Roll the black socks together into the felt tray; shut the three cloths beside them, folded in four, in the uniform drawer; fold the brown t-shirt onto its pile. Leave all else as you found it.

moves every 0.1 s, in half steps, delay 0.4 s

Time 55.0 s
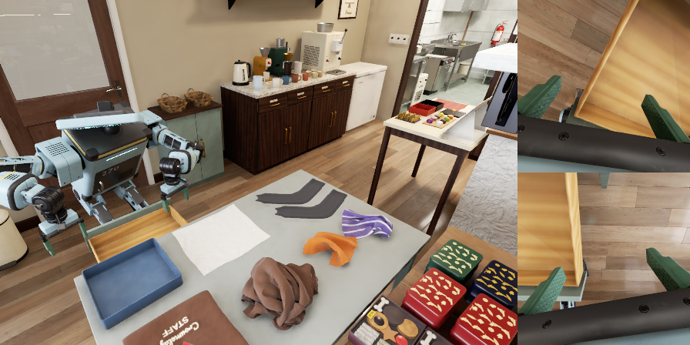C531 R319702453500600499442499419110e245630467 L405709525500600500443500418110e413677598

hold
R500496500 L500496500
R500486500e498488502 L500486500e492500497
R500472500e498472502 L500472500e486494495
R500462500e500460504 L500460500e484482495
R500454500e498458506 L500452500500500498500e484474495
R500450500e498458506 L500450500e486470495
R500454500e498458506 L500456500e488470495
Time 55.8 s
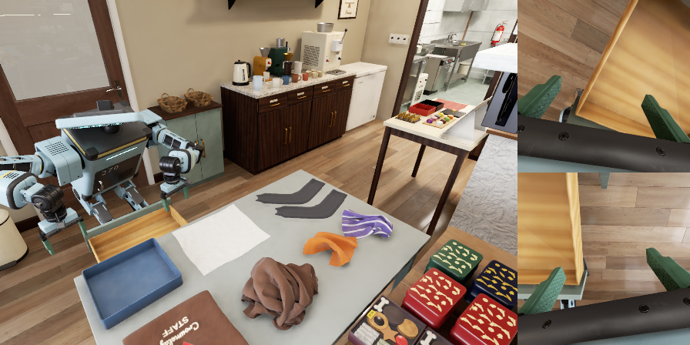C531 R319699453500600499442499419110e245629468 L405707525500600500443500418110e413677598

R500464500500500498500e500462504 L500464500e490472497
R500468500e500464502 L500468500e490472499
R500462500e502460502 L500462498e490468499
R500458500e502458502 L500458498e490466499
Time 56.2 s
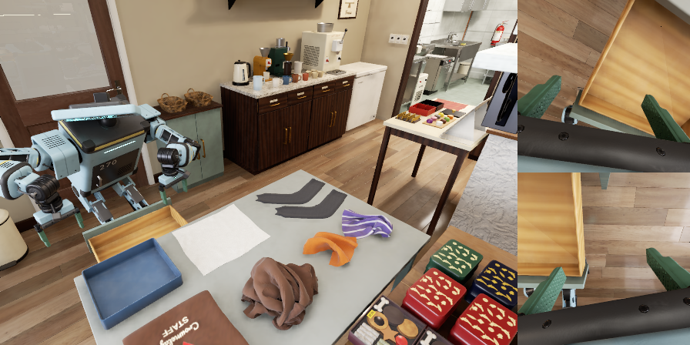C531 R319689453500600499442499419110e245620469 L405696525501600499443500418110e410671597

R500458500e502458502 L500458500e490466499
R500458500e502456502 L500458500e492464501
R500462500e502456502 L500462500e492462501
R500460500498500500500e502456502 L500460500e492460501
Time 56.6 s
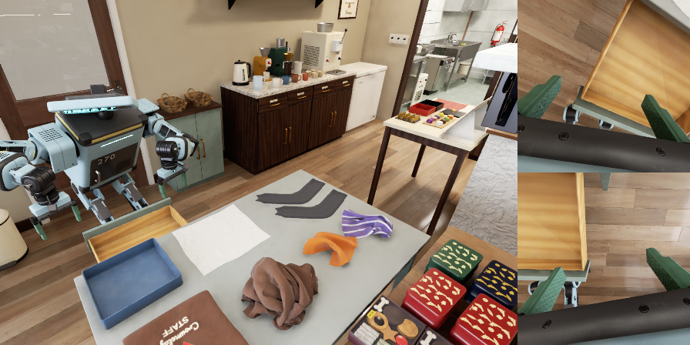C531 R319680453501600499442500419110e245611469 L405688525501600500443500418110e407664596

R500458500e502456504 L500458500e492460501
R500462500500500500500e502458504 L500462500e490464501
R500466500e504460502 L500466500e490466501
R500470500e506460502 L500472500e488468503
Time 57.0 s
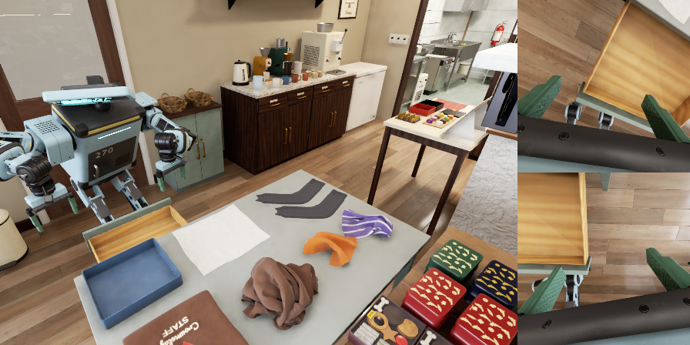C531 R319671453501600499442500419110e245601470 L405678525501600500443500418110e405656596

R500480500e508462501 L500482500e488470505
R500494500502500502500e508480499 L500496500500500502500e492484503
R500502500
hold
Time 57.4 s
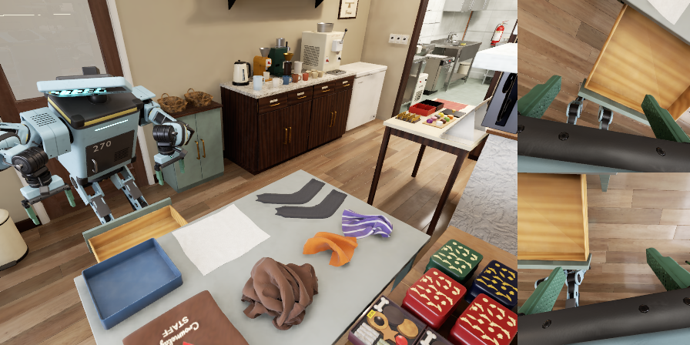C531 R319662453501600499442499419110e246590471 L405669525501600500443500418110e402646596

hold
hold
hold
B501501500
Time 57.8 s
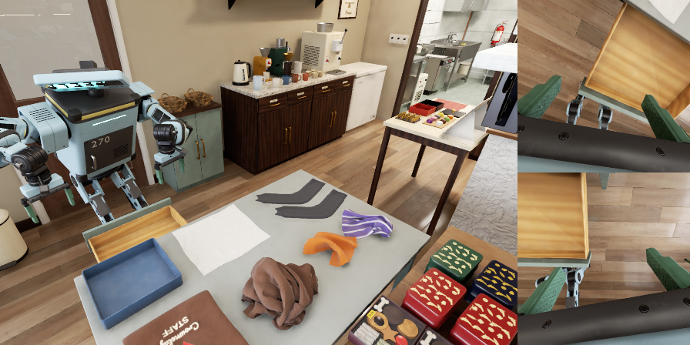C531 R319662453500600500442499419110e247587471 L405670525500600500443500418110e401644596

B503503499
B506506498
B509509498
B511511497
R502500500 B513514496
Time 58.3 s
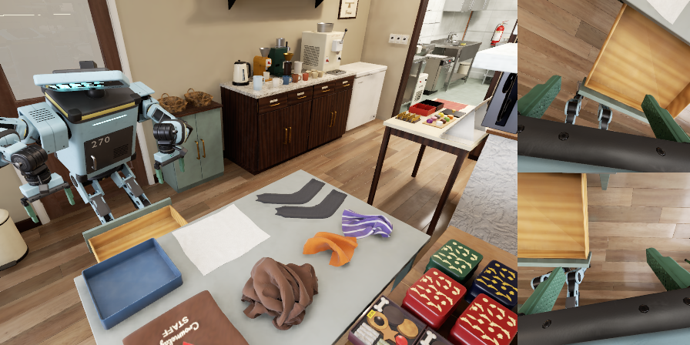C531 R319662453500600500442500419110e247587471 L405669525500600500443500418110e402644596

B516516495
B518519495
B521521494
B523523494
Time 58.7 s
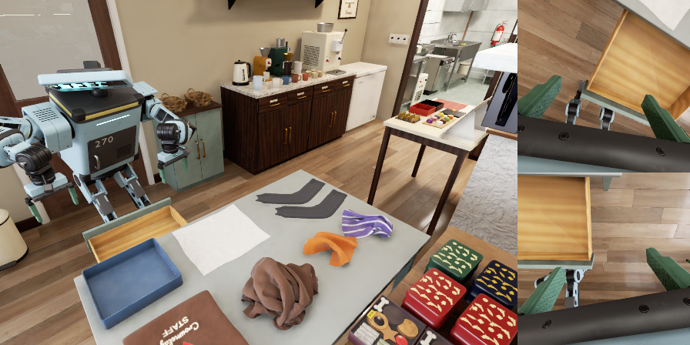C531 R324662453500600500441500419110e253587473 L410669525500600500442500419110e409644597

B525525493
L500500500 B527527492
B528529492
B530531492
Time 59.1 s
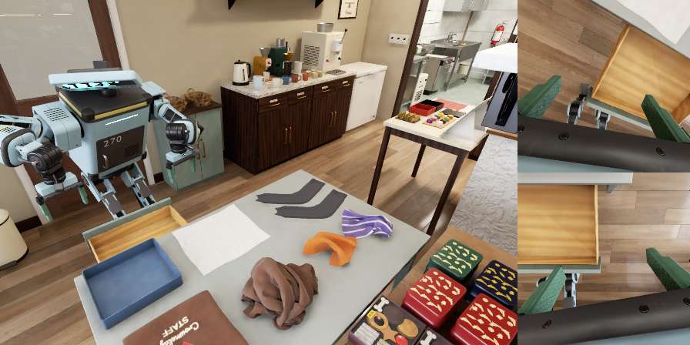C531 R333662455500600500440500420110e263587475 L421669525500600500441500420110e421644597

B532533491
B533534490
B534535490
B536536490
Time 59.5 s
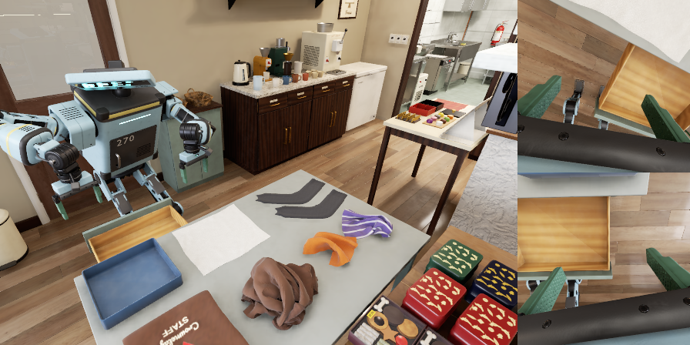C531 R346662457500600500438500422110e277587479 L436669525500600500439500421110e438644596

B537537490
B537537489
B537538489
B538539489
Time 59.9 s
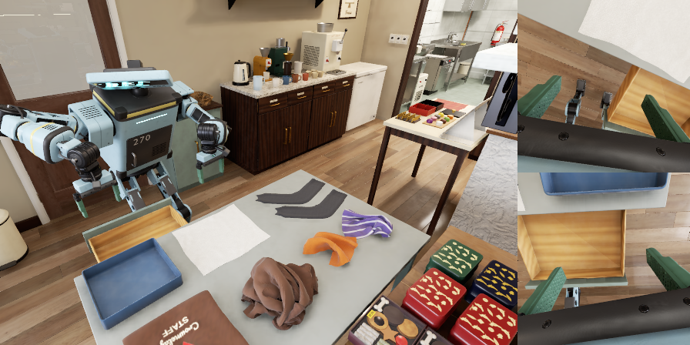C531 R363662459500600500436500424110e295587483 L454669524500600500436500423110e460644596

B539539489
B539538489
B538539489
B538538489
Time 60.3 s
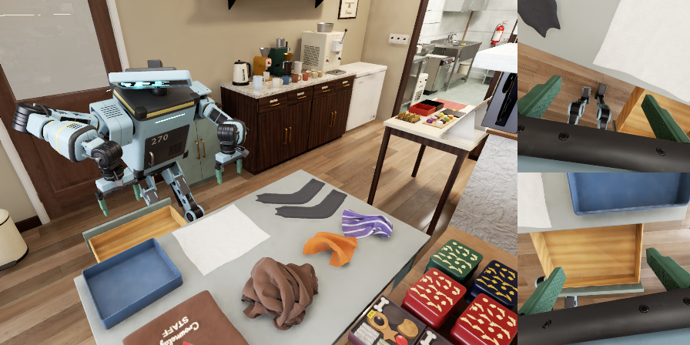C531 R381662460500600500433500426110e315587487 L475669523500600500434500425110e483644594

B537538490
B537537490
B536537490
B535535490
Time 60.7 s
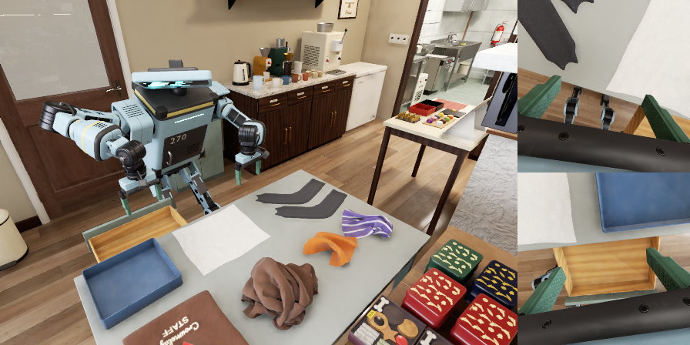C531 R398662461500600500431500428110e330587490 L494669521500600500432500427110e500644592

B533534490
B532533491
B531531491
B529529492
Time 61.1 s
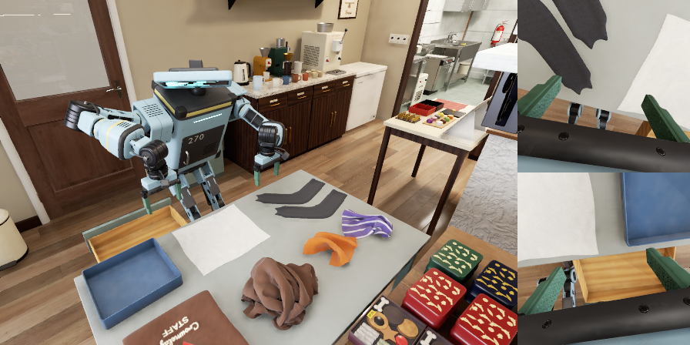C531 R419662462500600500428500430110e353587493 L516669518500600500429500430110e528644588

B528528492
B526526493
B523524493
B521522494
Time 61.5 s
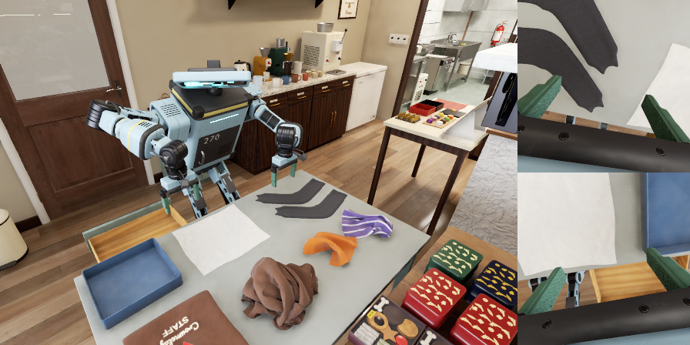C531 R435662462500600500426499432110e369587494 L533669515500600500427500432110e547644585

B519520494
B517517495
B514514496
B512512497
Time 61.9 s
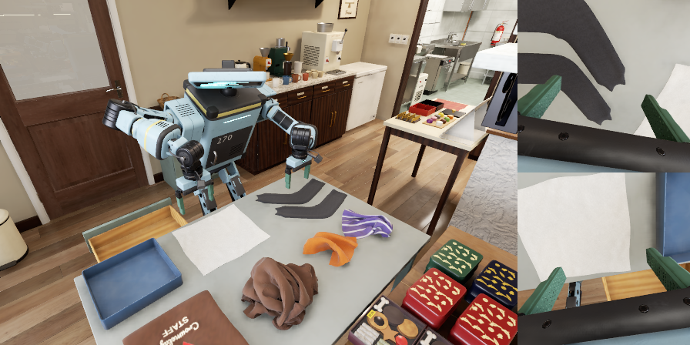C531 R447662461500600500425499434110e382587495 L547669512500600500426500433110e561644582

B509510497
B507507498
B504504499
hold
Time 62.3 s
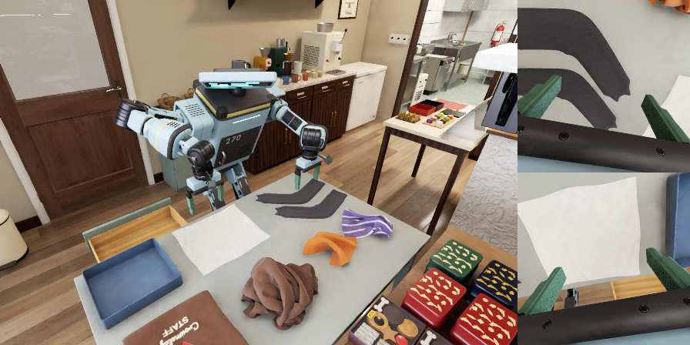C531 R455662461500600500424499435110e390587496 L556669510500600500425500434110e570644580

hold
hold
hold
hold
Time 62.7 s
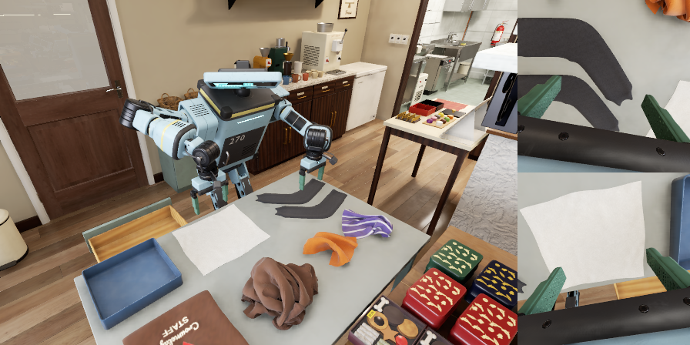C531 R458662460500600500424499435110e392587496 L559669510500600500424500435110e573644580

L511506509500498500493e515498511
L521512518500498500486e530496522
L532518524500496500500e538496531
L538520529500494500493e539498537
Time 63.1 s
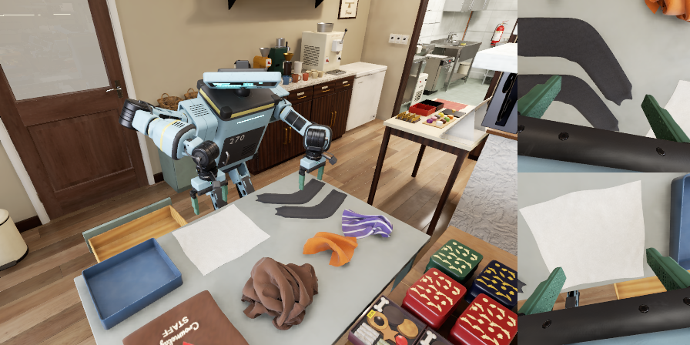C531 R457662461500600500424500435110e392587496 L558669510500600500424500435110e573644580

L541522535500494500500e545494543
L545528538500494500493e549488548
L549528540500494500500e548484552
L553528542500494502493e546484554
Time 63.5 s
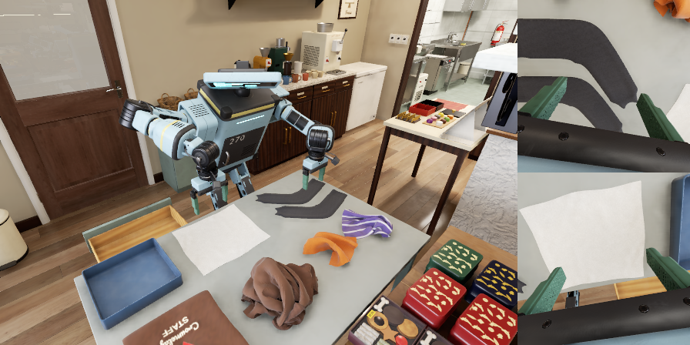C531 R457662461500600500424500435110e392587496 L563672513500600500426500433096e578643584

L553530544502492502500e538496553
L555532544502492500492
L555530544500492500500
L551528542500494500493
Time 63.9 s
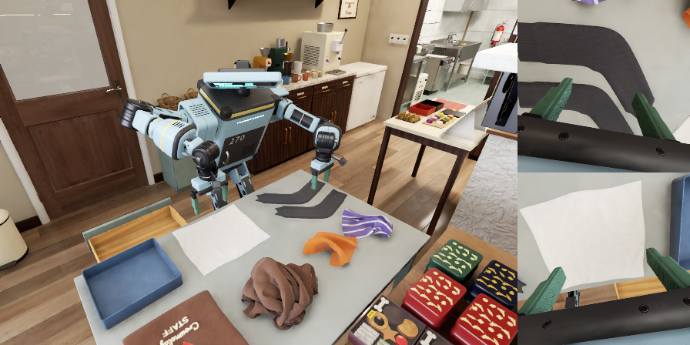C531 R457662460500600500424500435110e392587496 L573677521501600499429500430082e589641594

L549528540500494500500
L545526538500494500493
L542524533500494500500
L536520529500494500493
